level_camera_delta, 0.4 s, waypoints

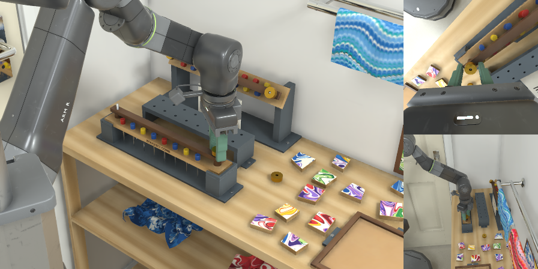R 39 842 1153, 0 100 0, -28 0 96, 34. Camera 944, 0 57 82, 100 -1 0

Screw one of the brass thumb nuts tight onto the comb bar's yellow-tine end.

R500500500500447500466
